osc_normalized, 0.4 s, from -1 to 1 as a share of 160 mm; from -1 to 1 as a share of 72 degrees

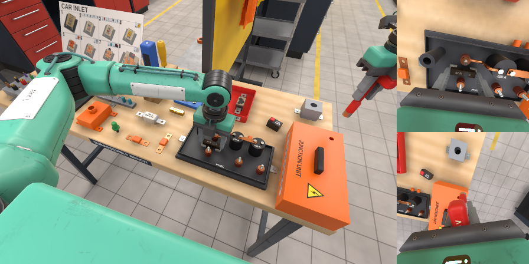R 642 -256 216, 0 0 -100, 37 -93 0, 21. L 496 104 43, 0 0 -100, -7 -100 0, 59. Base. Camera 129 24 541, 60 21 -77, 32 -95 0

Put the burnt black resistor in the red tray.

[0.000, 0.000, 0.000, 0.000, 0.000, 0.000, 1.00, 0.049, 0.001, 0.431, -0.001, 0.000, 0.056, 0.11, 0.000, 0.000, 0.000]
